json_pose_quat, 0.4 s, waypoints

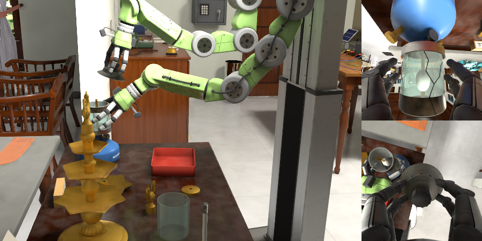R 600 -226 303, 31 -3 -95, 9 -99 6, 57, tips 19 -37 146, 18 36 146, -18 37 146, -18 -37 146. L 679 -86 150, 81 -4 -59, 6 100 1, 102, tips 18 59 147, 18 -59 147, -18 -59 147, -18 59 147. Base. Camera 813 1455 633, -26 -92 -30, -96 27 1
{"right": {"position": [0.600, -0.226, 0.303], "rotation": [0.023, 0.986, 0.050, 0.156], "gripper": 0.057, "thumb": [0.019, -0.037, 0.146], "index": [0.018, 0.036, 0.146], "middle": [-0.018, 0.037, 0.146], "ring": [-0.018, -0.037, 0.146]}, "left": {"position": [0.679, -0.086, 0.150], "rotation": [0.453, 0.031, 0.891, -0.008], "gripper": 0.102, "thumb": [0.018, 0.059, 0.147], "index": [0.018, -0.059, 0.147], "middle": [-0.018, -0.059, 0.147], "ring": [-0.018, 0.059, 0.147]}, "base": [0.000, 0.000, 0.000]}

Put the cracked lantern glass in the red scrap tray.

{"right": {"position": [0.580, -0.262, 0.302], "rotation": [0.026, 0.982, 0.022, 0.187], "gripper": 0.042, "thumb": [0.019, -0.009, 0.138], "index": [0.019, -0.003, 0.133], "middle": [-0.017, -0.002, 0.133], "ring": [-0.017, 0.002, 0.133]}, "left": {"position": [0.679, -0.087, 0.170], "rotation": [0.306, 0.064, 0.950, -0.014], "gripper": 0.103, "thumb": [0.018, 0.060, 0.147], "middle": [-0.018, -0.060, 0.147]}, "base": [0.000, 0.000, -0.001]}
